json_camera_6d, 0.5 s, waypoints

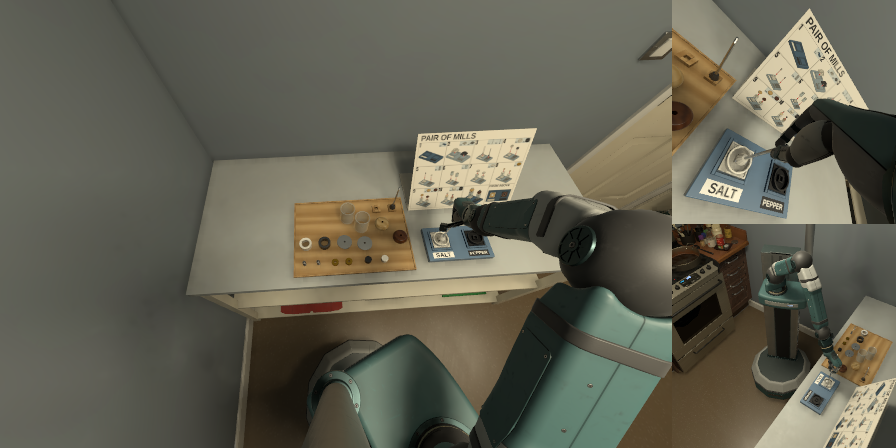R 385 -7 819, 14 49 86, 17 -87 47, 0, tips 16 39 125, 16 55 126, 6 44 67. Base. Head 62 62. Camera 885, 0 -47 -88
{"arm": {"position": [0.385, -0.007, 0.819], "rotation": [-0.976, -0.077, 0.204, 0.166, -0.868, 0.468], "gripper": 0.000, "thumb": [0.016, 0.039, 0.125], "index": [0.016, 0.055, 0.126], "middle": [0.006, 0.044, 0.067]}, "base": [0.000, 0.000, 0.000], "head": [1.083, 1.081]}

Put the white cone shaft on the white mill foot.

{"arm": {"position": [0.385, -0.004, 0.824], "rotation": [-0.976, -0.077, 0.204, 0.166, -0.868, 0.468], "gripper": 0.000, "thumb": [0.016, 0.044, 0.123], "index": [0.017, 0.051, 0.124], "middle": [0.006, 0.044, 0.067]}, "base": [0.000, 0.000, 0.001], "head": [1.082, 1.081]}
